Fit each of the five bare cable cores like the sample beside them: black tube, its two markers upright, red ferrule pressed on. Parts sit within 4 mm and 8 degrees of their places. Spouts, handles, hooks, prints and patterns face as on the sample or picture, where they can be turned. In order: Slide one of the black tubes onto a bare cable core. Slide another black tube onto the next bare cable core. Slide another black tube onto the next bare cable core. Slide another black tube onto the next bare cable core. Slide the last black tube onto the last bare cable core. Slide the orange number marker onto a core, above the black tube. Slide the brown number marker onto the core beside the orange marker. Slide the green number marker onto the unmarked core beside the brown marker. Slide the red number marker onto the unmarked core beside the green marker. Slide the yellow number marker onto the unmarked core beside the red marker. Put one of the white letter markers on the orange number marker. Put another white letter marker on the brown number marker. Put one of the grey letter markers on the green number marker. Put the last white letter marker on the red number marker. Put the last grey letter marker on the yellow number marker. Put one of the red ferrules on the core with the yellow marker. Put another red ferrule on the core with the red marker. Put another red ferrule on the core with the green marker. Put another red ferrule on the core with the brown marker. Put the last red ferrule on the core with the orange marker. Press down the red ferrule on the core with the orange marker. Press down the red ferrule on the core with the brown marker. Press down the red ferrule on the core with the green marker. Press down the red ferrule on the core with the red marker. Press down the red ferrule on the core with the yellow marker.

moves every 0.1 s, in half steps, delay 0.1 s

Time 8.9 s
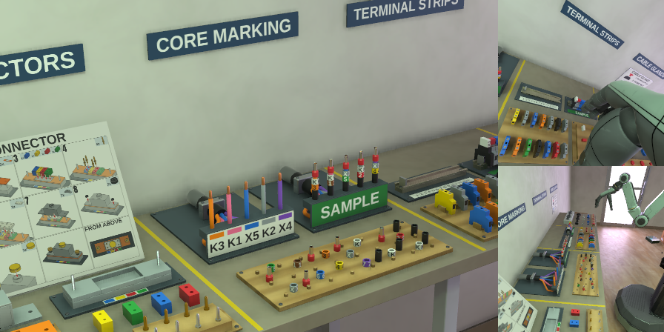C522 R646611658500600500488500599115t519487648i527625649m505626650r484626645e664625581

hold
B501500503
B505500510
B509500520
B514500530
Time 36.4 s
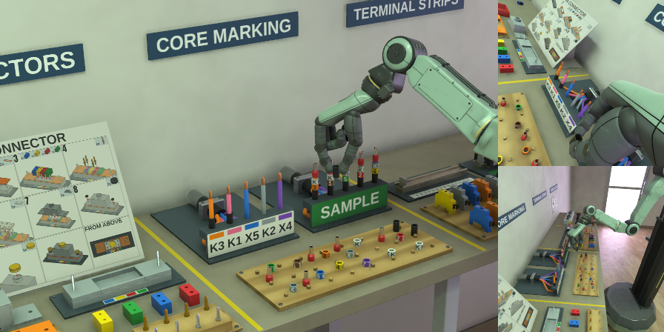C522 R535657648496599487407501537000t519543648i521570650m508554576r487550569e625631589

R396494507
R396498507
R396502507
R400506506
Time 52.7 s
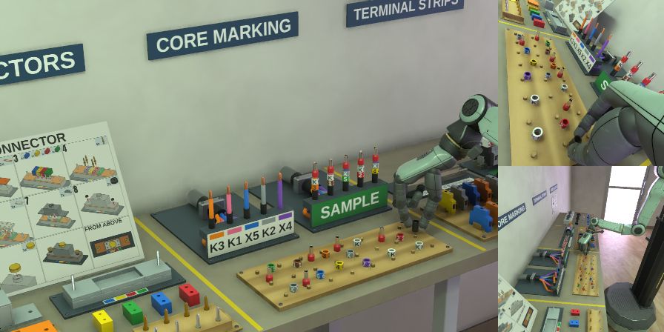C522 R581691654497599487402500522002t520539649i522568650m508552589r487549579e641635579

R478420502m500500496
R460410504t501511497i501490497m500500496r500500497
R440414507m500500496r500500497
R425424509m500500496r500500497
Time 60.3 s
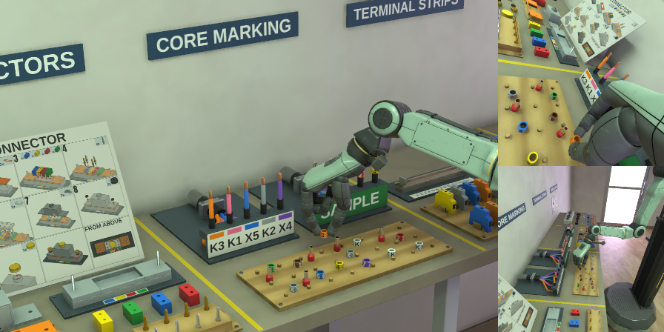C522 R530682631498600496402499520000t519541648i522569650m508552586r487549576e628634579

R426420511499490498500m500500496r500500497
R415434511500490500500
R407446514500490500500m500500496r500501497
R401460515500488500500
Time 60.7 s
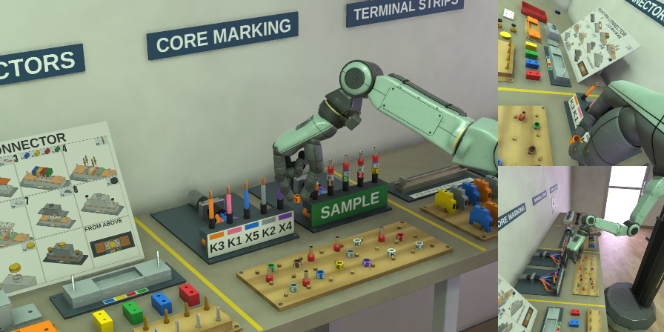C522 R515664634499600496401500513000t519541648i522569650m508552581r487549572e614628588

R396472516500490500500m500501497r500501497
R401486513500490500500
R407494514499492503500m500501498r499501498
R416500513500494504500
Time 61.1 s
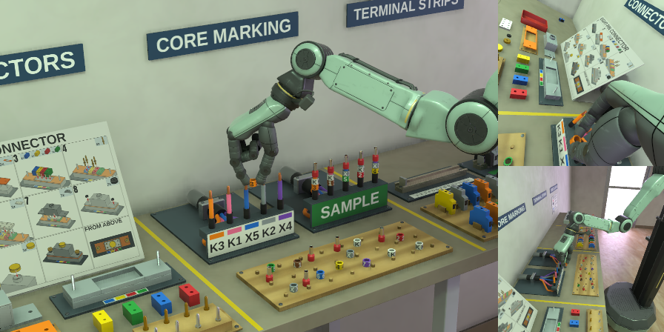C522 R493658637501600496400501504001t519541648i522569650m508553577r487550569e594616598

R426506511502494503500
R442512509501496502500
R461512506
R481508503
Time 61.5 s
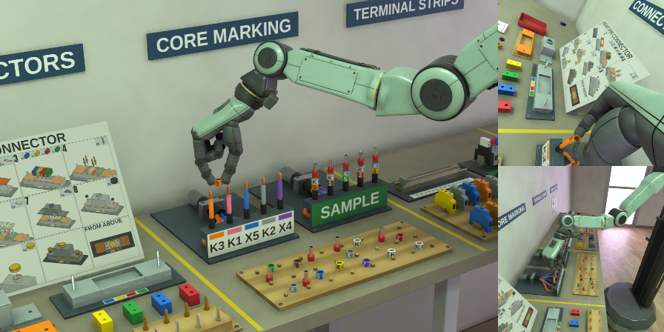C522 R476659639501600495400501500001t519541648i522569650m509553576r486551568e580603604

R494504502
hold
hold
hold
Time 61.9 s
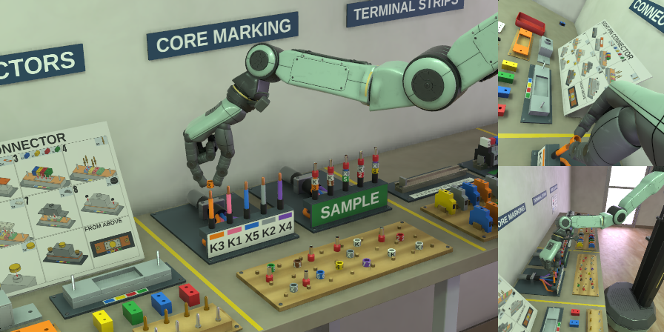C522 R473660640500600495400500500001t519541648i522569650m509553576r486551568e578600604

hold
R500510500
R500520500500498500500
R500536500499498503500
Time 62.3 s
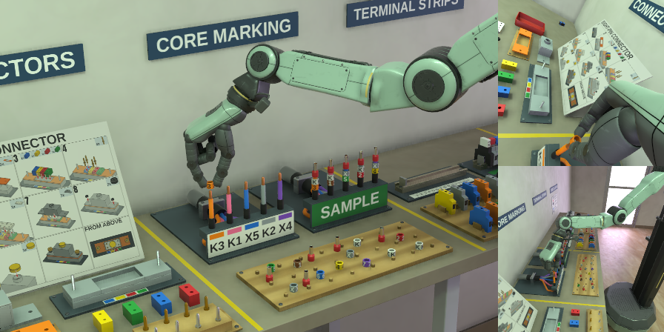C522 R473661640500600496400500500001t519541648i522569650m509553576r486551568e578600604

R500550500500500504500
R503560498502500506500
R502556499500500507500
R503548501
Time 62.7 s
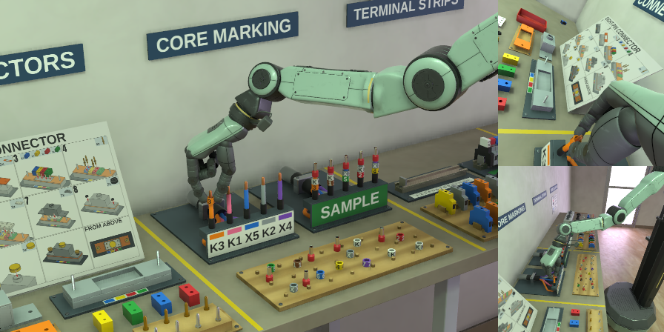C522 R473670640497600496400497499001t519541648i522569650m509553576r486551568e579600605

R503532501501502502500
R502518499501500502500
hold
hold
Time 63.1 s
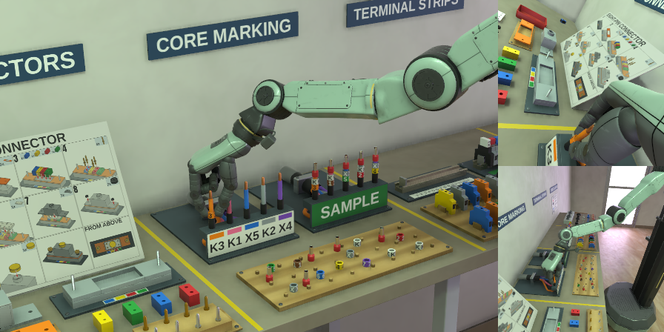C522 R473677640495600496400495500001t519542648i522569650m509553576r486551568e578600605

hold
Rt501507498i501493498r500501500
R502502499t499500500i500500501r500500499
Rt500499500i500501500r500499500
R500500500r500499500
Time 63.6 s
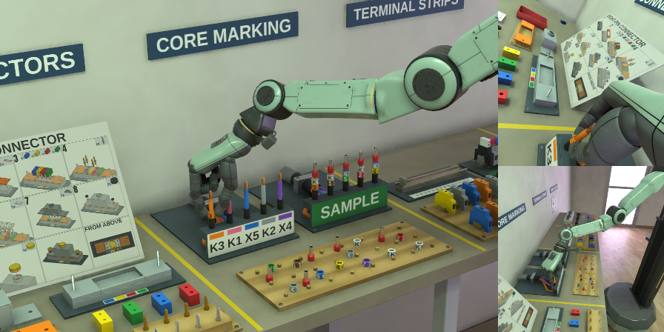C522 R474677640494600496400494499001t519541648i521571651m509553576r486551567e579600605

R498490501t500499500i500500499
R500474500t500499500
R502450499t500495500i499505500m500500501r500500501
R503434498t500494500i499507500m500498504r500499506
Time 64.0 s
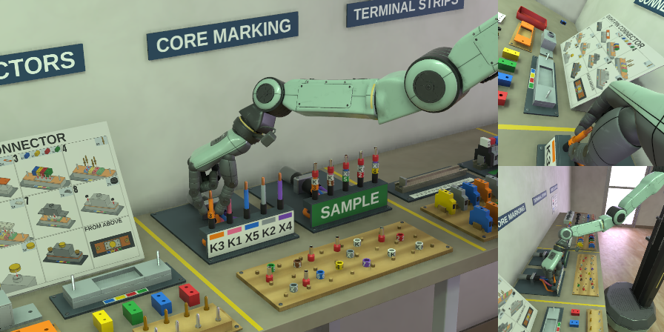C522 R474674640495600496400495499003t519540648i521571650m509553576r486550567e579601605

R511434495500502500500m500499508
R521444492499506498500r501499507
R539472483499514498500r501499507
R553494476499522498500m499500503
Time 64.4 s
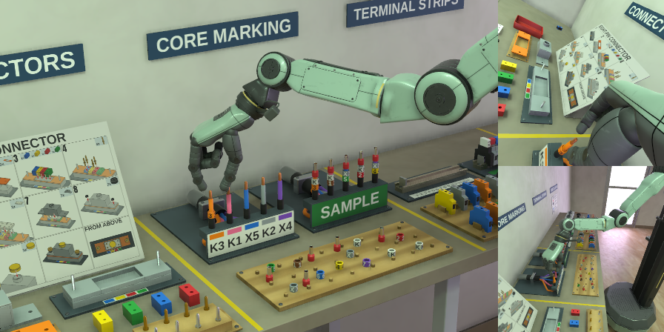C522 R476661639494600496400494502012t519534648i520578650m509552583r486549574e584607602

R566510473498526497500
R573522470498530497500m500500503
R581536468498536497500m500500503r500500501
R580544466498538497500
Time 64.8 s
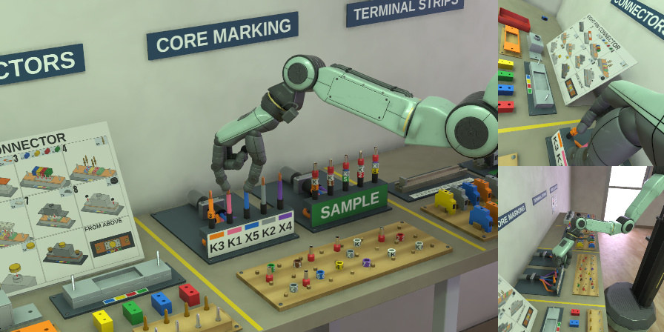C522 R490661633495600496402496521012t519534648i520579650m508552586r487548579e597620592

R577550468500538496500m500501502
R573558470500538496500m500501502
R567566472500538496500
R558576475500538496500
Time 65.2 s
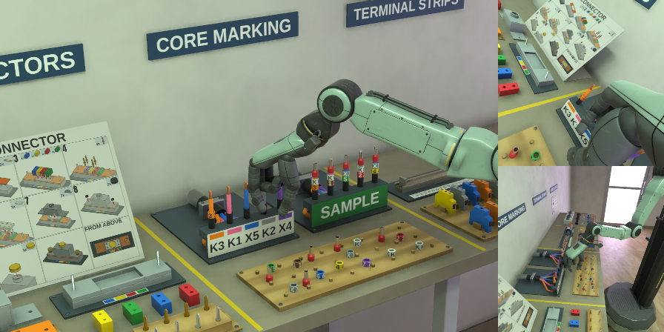C522 R507672626495600497413498548012t519534648i520579650m508552589r487548580e614630581

R545580481499532498500
R526580488499520498500
R510570494
R502548499
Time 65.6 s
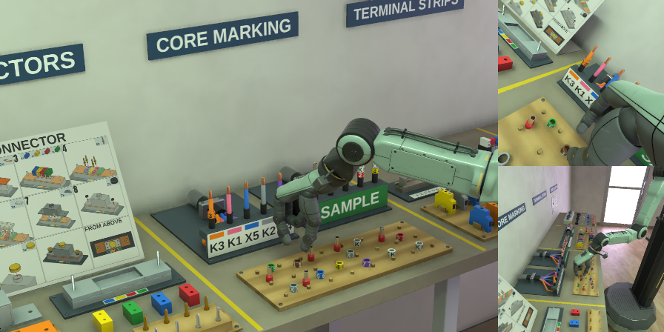C522 R517689622496600497426499567013t519534648i520579650m508552589r487548580e624634574

R501526502
R501510502500502500500
hold
hold
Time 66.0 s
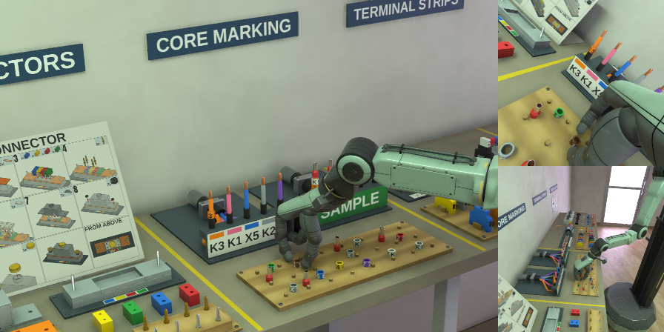C522 R517696622497600497427500568012t519534648i520579650m508552589r487548580e624634574

R501502497t500502500i500497500
Rt501505500i501494500
Rt501508500
Ri501494500
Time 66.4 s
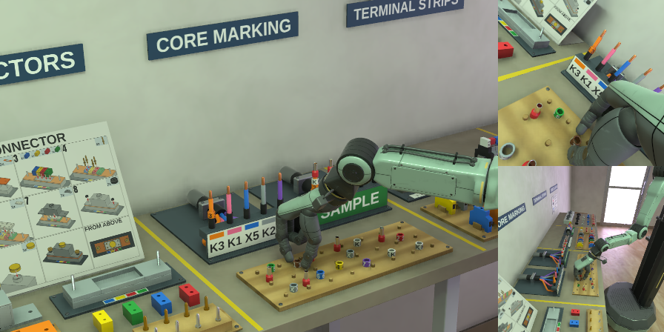C522 R517696622496600497427500568008t519537648i521576650m508552589r487548580e624634574

Rt500503500i501494500
Rt499503500i500495500
R500494500t500502499i501496498
R502484499t500508497i501491496m500500497r500501497
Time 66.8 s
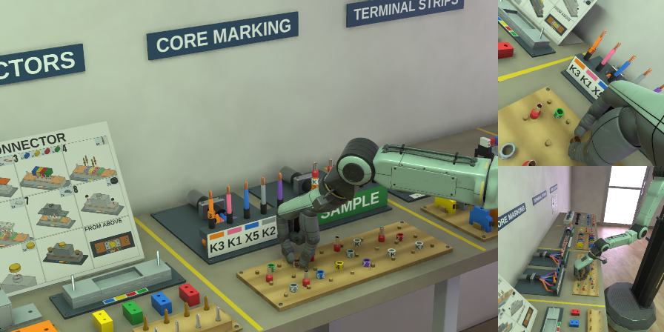C522 R517696621496600497427500568002t520541649i521572651m508552589r487548580e624634574

R500462500500498500500t501514495i502487495m500499496r500500496
R498444501500494500500i502487496
R492428505500484500500m500500496r500500497
R486418511500472500500t502513496m500500496r500500497
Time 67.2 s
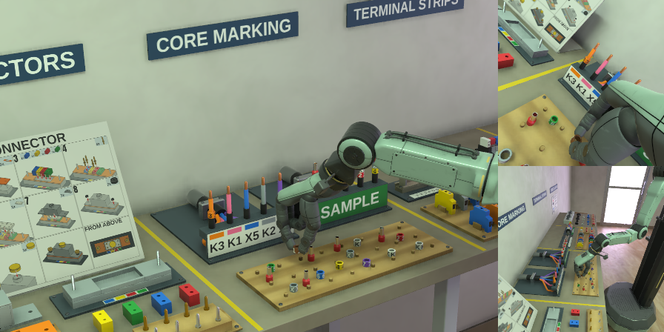C522 R517686621496600497424499565000t520542648i522570650m508552586r487548576e624634574

R476416518500466500500m500500496r500500497
R466422524499466498500m500500496r500500497
R455428531499466498500m500500496r500501497
R447438536500466500500
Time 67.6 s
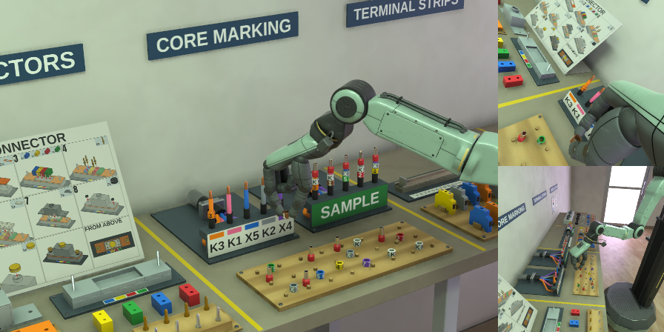C522 R511669626498600496411500545000t520542648i522570650m508552581r487548572e618631579

R440450540500466500500m500500497r500501497
R436460545500466500500
R433474547500468500500m500501498r499501498
R432488545500470500500
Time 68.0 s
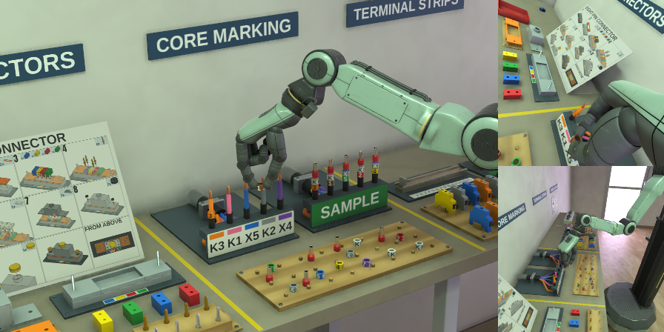C522 R497658635499600496402500520000t520542648i522570650m508552577r487550569e602623591

R439498541498476501500m500502499r499502499
R447508536499482503500
R462512526501488502500
R479510516
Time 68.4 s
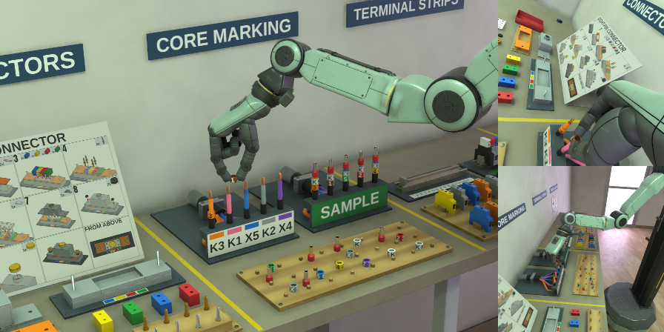C522 R484659643500600495400500502001t520542648i522570650m508554576r486552568e588609603

R490506506
hold
hold
R501510502501502502500
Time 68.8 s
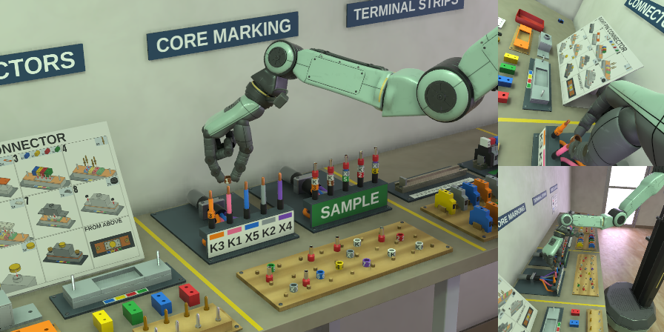C522 R482660645500600495400500501001t520542648i522570650m508554576r486552568e585606605

R501522502
R502540499499502503500
R502552499500502504500
R503558501500502504500
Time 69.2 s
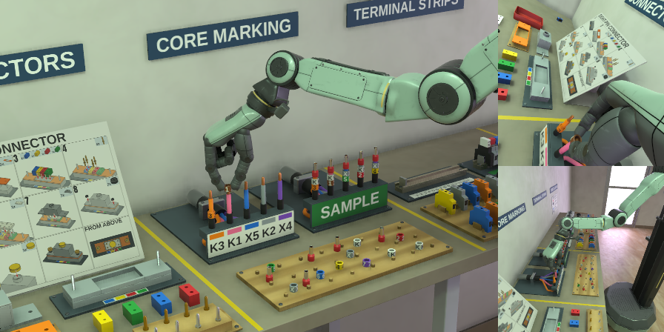C522 R483666645499600496400499502001t520542648i522570650m508554576r486552568e585607605

R503558501502500506500
R502550499500500504500
R502534499499500503500
R500518500
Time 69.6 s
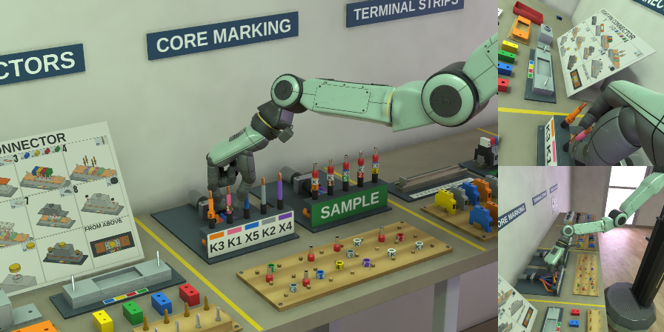C522 R483676645495600496400495503001t520542648i522570650m508554576r486552568e587608605

hold
hold
hold
R500504500t501506498i501493498
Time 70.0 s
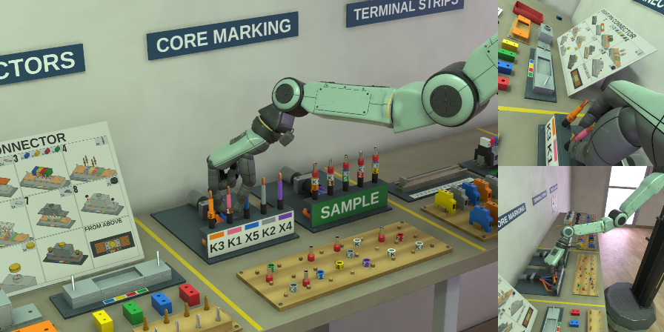C522 R483677645494600496400494503001t520542648i522570650m508554576r486552568e587608605

R502502499t500501500i500501500
Rt500499500
R499500498
R499490498t500499500i500500499
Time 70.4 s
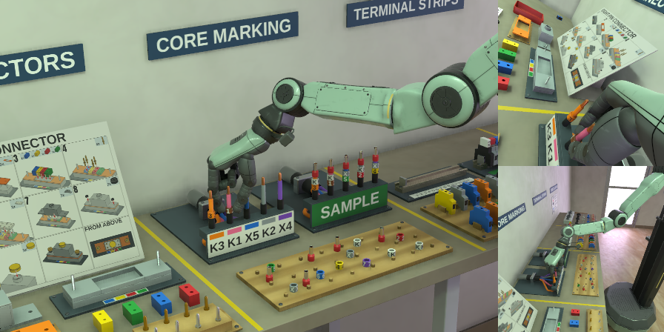C522 R483677645495600496400495503003t520541648i522573650m508554576r486552568e587608605

R500476500t500499500i500501500
R500454500t500496500i499504500
R502438499t500495500i499505500m500500502r500499502
R504436495i499504500m500498505r500498506
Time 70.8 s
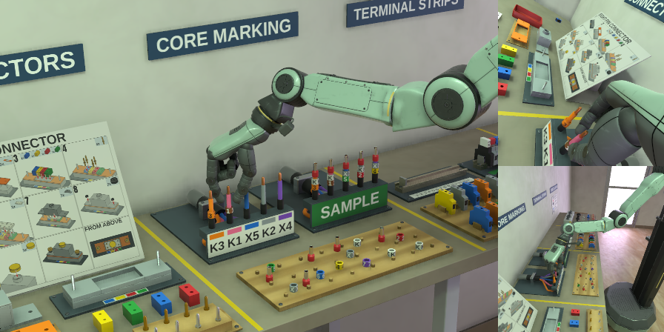C522 R483670645494600496400494503007t520539648i521575650m508554576r486552568e588609604

R509446487500502500500m500498509
R525474468499508498500t500498500m500499505r501499507
R541502446498512497500t500498501r501499506
R552530432500516496500m500500503r501499505
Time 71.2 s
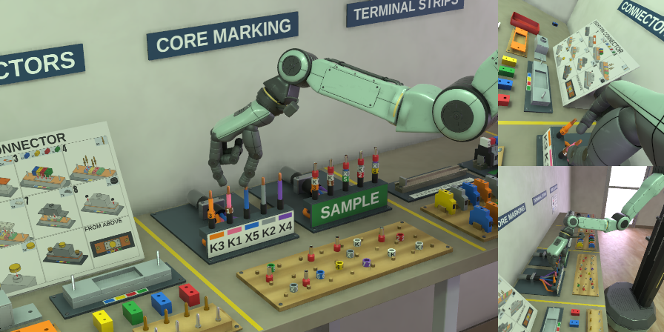C522 R488661638495600496400495508011t520535648i521578650m508553583r487549576e594616598

R555548425500518496500r500499503
R552564429498520497500
R546574438498520497500m499500503
R539584449500520496500
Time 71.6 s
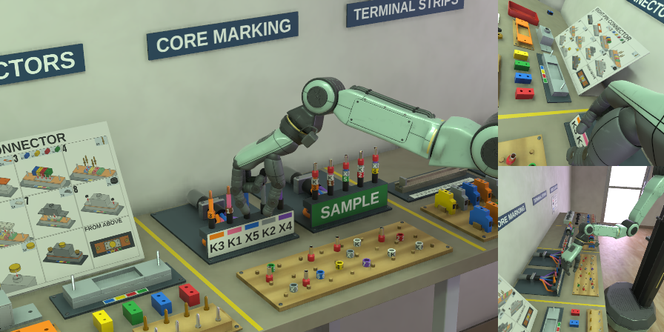C522 R498672624496600496402497521012t520534649i521578650m508552586r487548579e605625587

R529590463500518496500m500500503
R517584478499512498500
R506570491
R502548499
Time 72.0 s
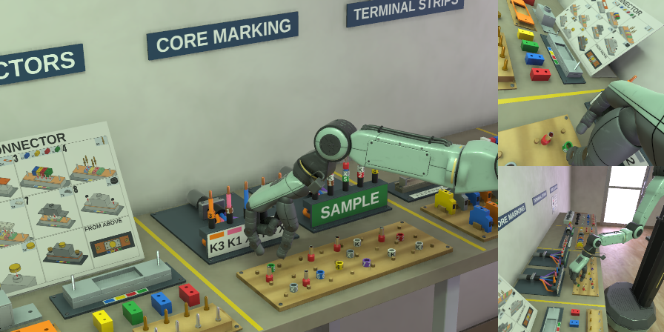C522 R504691617498600496405499532012t520534649i521578650m508552589r487548579e613630580

R500528500
R500512500
hold
hold
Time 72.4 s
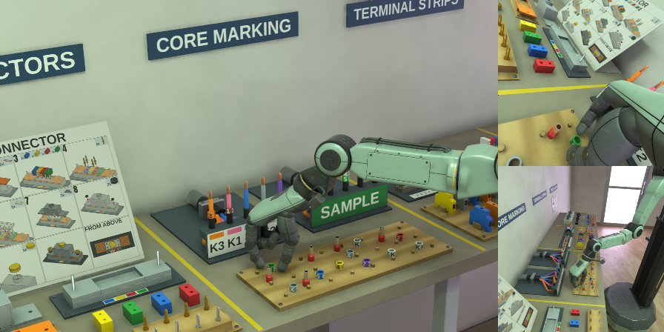C522 R504696617498600496405499532012t520534649i521578650m508552590r487548579e613630580

R500502500t500504500i500497500
Rt500506500i501494500
Ri501495500
Rt500506500i501495500
Rt499505499i500496500
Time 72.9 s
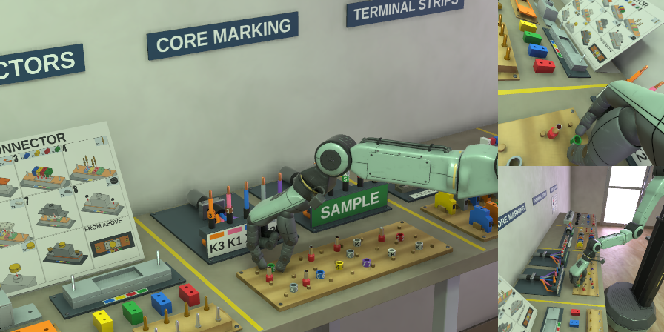C522 R504696617498600496405499532006t520538649i521573650m508552590r487548579e613630580

Rt500503499i500498500
R500494500t500507498i500495498m500500499
R501482502t501511496i502490496m500500496r500500497
R499462503t501515496i502485495r500500496
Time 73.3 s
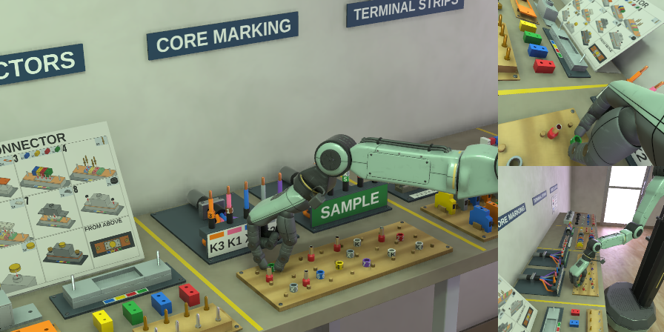C522 R504696617498600496405499532002t520540649i521571650m508552590r487548579e613630580

R499442503500498500500i502486495m500500496
R497424507500492500500m500500496r500500497
R494412516499486498500m500500496r500500497
R488408529499482498500m500500496r500500497
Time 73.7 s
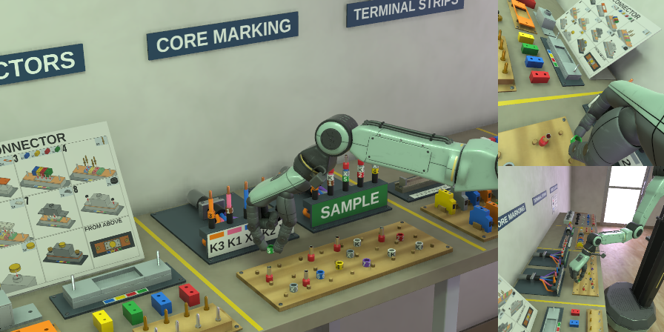C522 R504684618498600496404499529000t520542649i522570650m508552584r487548575e613630580

R483410541500480500500m500500496r500501497
R480420558500480500500m500500496r500501497
R474434571499482498500
R470454580499482498500m500501497r500501497
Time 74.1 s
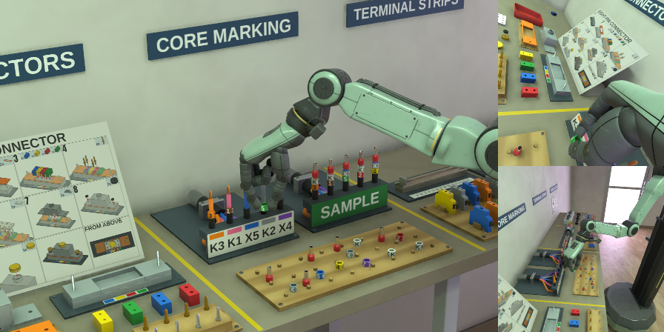C522 R500664627498600496401499516000t520542649i522570650m508552579r487549571e605625588

R468472584500484500500
R472492575500486500500
R478504559500490500500m500501499r500502499
R487510539
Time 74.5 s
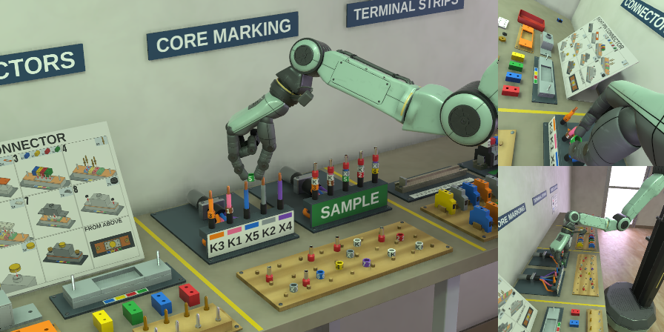C522 R494658644500600495400500503001t520542649i522570650m509554577r487550568e594614602

R492510521
R496506509501500502500
hold
hold
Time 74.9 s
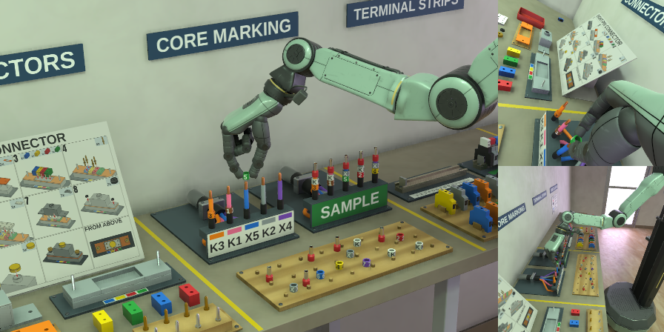C522 R492660650500600495400500501001t520542649i522570650m509554576r487552568e591610607

hold
R500510500
R500522500500502500500
R499538498501502502500
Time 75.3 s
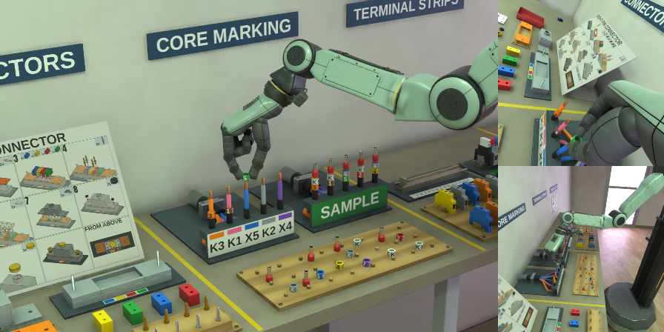C522 R491661651499600495400500501001t520542649i522570650m509554576r487552568e591610607

R501550497500502504500
R503558498500500504500
R504558500502500506500
R503548501500500504500
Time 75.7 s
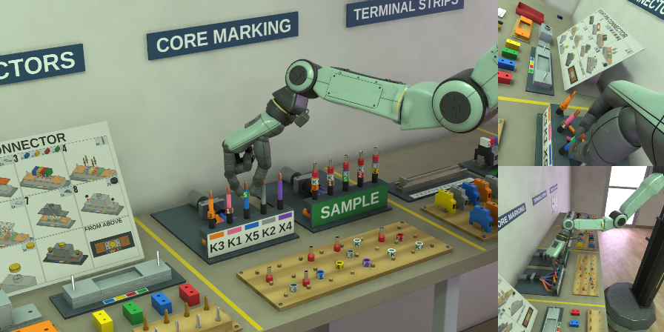C522 R491671650497600496400497502001t520542649i522569649m509554576r487552568e592611606

R502532499499500503500
R500516500
hold
hold
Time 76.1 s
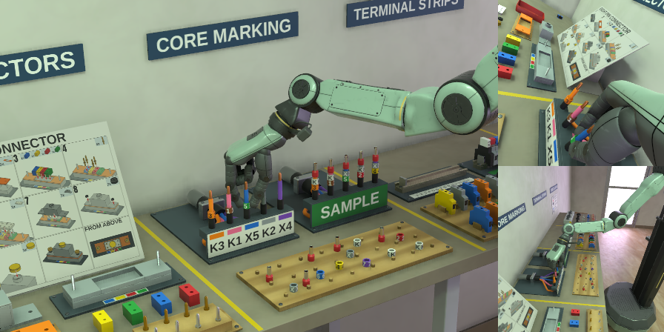C522 R491677650495600496400495502001t519542649i522570649m509554576r487552568e593612606

Rt502510497i502490497
R502502499t501503499i501497499
Rt500499500i500501500
R500500500500500500500
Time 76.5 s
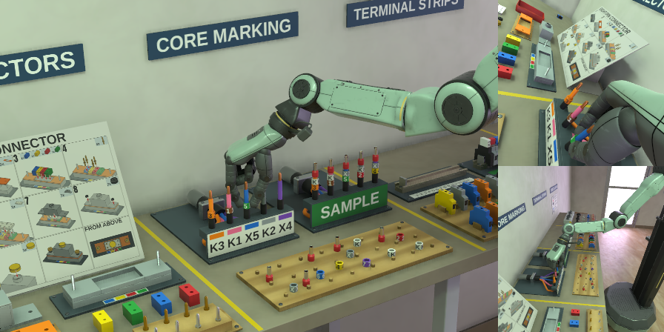C522 R492677650494600496400495502002t520541649i522571650m509554576r487552568e593612606

R500492500t500499500
R500476500t500499500i500501500
R500452500t500497500i499502500
R502434499t500494500i499506500m500499503r500498503
